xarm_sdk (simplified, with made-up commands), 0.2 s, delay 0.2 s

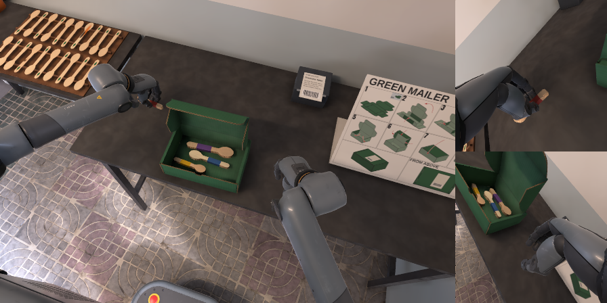R 540 -238 916, 0 0 -100, 88 47 0, 30, tips 16 23 124, 26 70 125, 6 70 125, -15 70 121. L 726 250 843, 1 0 -100, -95 30 -1, 6, tips 17 -34 124, 24 -58 125, 6 -55 124, -13 -54 120. Base. Camera 206 -185 1659, 45 14 -88, 31 -95 0
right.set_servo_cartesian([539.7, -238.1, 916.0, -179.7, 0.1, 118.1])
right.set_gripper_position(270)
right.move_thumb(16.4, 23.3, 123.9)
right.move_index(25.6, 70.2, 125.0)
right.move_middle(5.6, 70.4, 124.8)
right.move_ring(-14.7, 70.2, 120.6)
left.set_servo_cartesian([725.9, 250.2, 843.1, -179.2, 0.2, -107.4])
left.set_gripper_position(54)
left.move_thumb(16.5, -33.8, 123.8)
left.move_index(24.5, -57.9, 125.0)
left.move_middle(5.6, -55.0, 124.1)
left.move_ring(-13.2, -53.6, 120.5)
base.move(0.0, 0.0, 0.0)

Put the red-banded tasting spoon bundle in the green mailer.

right.set_servo_cartesian([537.2, -236.1, 917.3, -179.8, 0.2, 118.1])
right.set_gripper_position(273)
right.move_thumb(17.0, 22.7, 123.6)
right.move_index(25.1, 70.2, 125.0)
right.move_middle(5.6, 70.8, 125.1)
right.move_ring(-14.9, 70.2, 120.5)
left.set_servo_cartesian([642.2, 255.4, 890.7, -177.5, 0.3, -100.3])
left.set_gripper_position(0)
left.move_thumb(21.2, -66.7, 109.5)
left.move_index(22.5, -38.1, 116.4)
left.move_middle(5.6, -47.1, 120.2)
left.move_ring(-13.2, -48.7, 118.5)
base.move(0.4, 0.0, 0.0)
